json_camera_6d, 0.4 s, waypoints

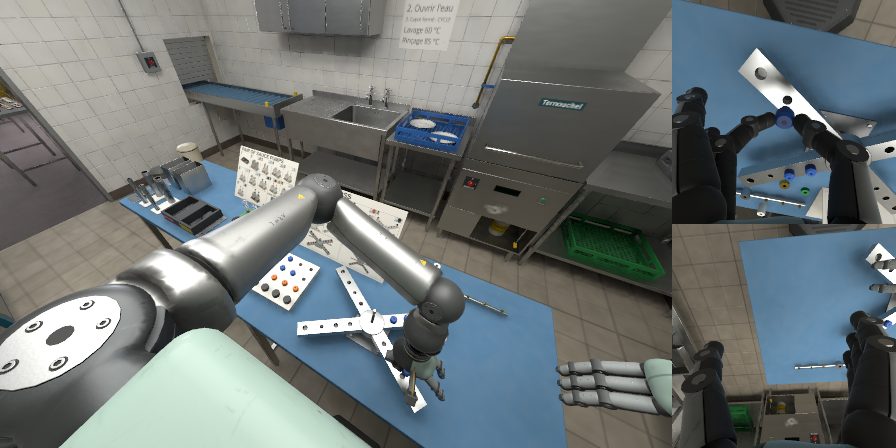R 451 291 346, 0 73 69, -86 -34 37, 126, tips 0 -75 145, 23 74 147, 0 74 147, -23 74 147. L 180 368 565, 7 75 66, -91 -22 35, 16, tips 0 18 144, 23 -82 144, 0 -16 146, -23 -79 144. Base. Head 30 43. Camera 786, 0 -73 -69
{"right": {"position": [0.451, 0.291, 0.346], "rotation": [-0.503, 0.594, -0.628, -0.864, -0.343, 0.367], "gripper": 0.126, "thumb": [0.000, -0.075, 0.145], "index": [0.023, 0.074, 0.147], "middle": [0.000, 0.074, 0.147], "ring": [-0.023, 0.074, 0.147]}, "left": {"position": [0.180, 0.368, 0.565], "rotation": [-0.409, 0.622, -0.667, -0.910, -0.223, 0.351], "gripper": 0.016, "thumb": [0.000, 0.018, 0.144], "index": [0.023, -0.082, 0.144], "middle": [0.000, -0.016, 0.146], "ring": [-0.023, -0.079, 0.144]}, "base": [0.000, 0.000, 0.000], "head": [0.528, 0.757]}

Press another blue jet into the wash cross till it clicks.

{"right": {"position": [0.451, 0.291, 0.346], "rotation": [-0.504, 0.595, -0.626, -0.864, -0.344, 0.369], "gripper": 0.126, "thumb": [0.000, -0.075, 0.145], "index": [0.023, 0.074, 0.147], "middle": [0.000, 0.074, 0.147], "ring": [-0.023, 0.074, 0.147]}, "left": {"position": [0.180, 0.378, 0.576], "rotation": [-0.414, 0.621, -0.666, -0.907, -0.221, 0.359], "gripper": 0.003, "thumb": [0.000, 0.010, 0.141], "index": [0.023, -0.082, 0.144], "middle": [0.000, -0.002, 0.141], "ring": [-0.023, -0.078, 0.145]}, "base": [0.000, 0.000, 0.000], "head": [0.528, 0.757]}
